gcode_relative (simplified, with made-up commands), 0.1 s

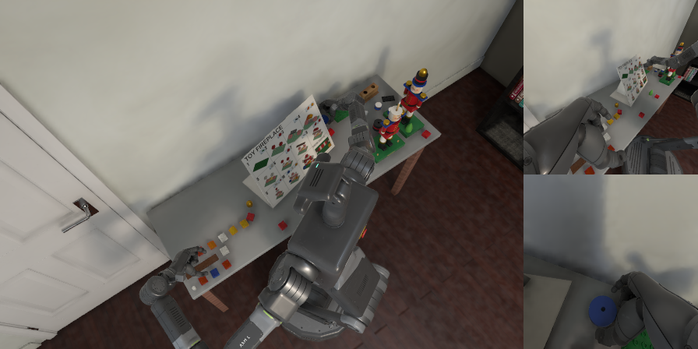R 328 -687 28, 18 32 -93, 87 -49 0, 47, tips 14 4 124, 15 89 123, 6 43 74, -10 40 65, -22 39 59. L 330 277 351, -48 -39 -79, -63 78 0, 41, tips 15 -8 125, 15 -85 126, 6 -43 74, -10 -40 66, -21 -39 59. Base. Camera -115 404 1684, 30 -35 -89, -85 -52 -8

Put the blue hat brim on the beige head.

T1 G91 G1 X1.4 Y1.0 Z-5.2 A-0.2 B0.3 C0.0 S41.8
T1 M100 (thumb) 0.0 4.0 -6.0
T1 M100 (index) 0.0 -2.0 -4.0
T2 G91 G1 X0.0 Y0.0 Z0.0 A0.0 B0.0 C0.0 S41.6
